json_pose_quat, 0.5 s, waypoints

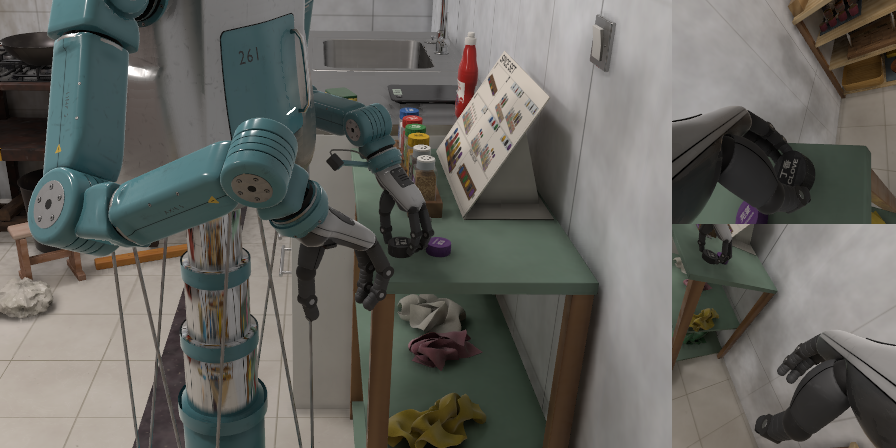R 422 -309 213, 0 0 -100, 50 86 0, 54, tips 15 12 124, 21 81 126, 4 81 125. L 284 179 53, 0 -1 -100, -97 26 -1, 40, tips 15 -17 125, 21 -73 125, 4 -72 125. Base. Camera 806 -1019 680, -44 80 -41, 87 49 1
{"right": {"position": [0.422, -0.309, 0.213], "rotation": [0.001, -0.261, -0.965, 0.001], "gripper": 0.054, "thumb": [0.015, 0.012, 0.124], "index": [0.021, 0.081, 0.126], "middle": [0.004, 0.081, 0.125]}, "left": {"position": [0.284, 0.179, 0.053], "rotation": [0.001, 0.610, -0.792, 0.005], "gripper": 0.040, "thumb": [0.015, -0.017, 0.125], "index": [0.021, -0.073, 0.125], "middle": [0.004, -0.072, 0.125]}, "base": [0.000, 0.000, 0.000]}

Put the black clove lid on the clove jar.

{"right": {"thumb": [0.015, 0.013, 0.124]}, "left": {"position": [0.261, 0.313, 0.120], "rotation": [-0.001, 0.698, -0.716, 0.002], "gripper": 0.025, "thumb": [0.016, -0.035, 0.121], "index": [0.020, -0.060, 0.123], "middle": [0.004, -0.065, 0.123]}}
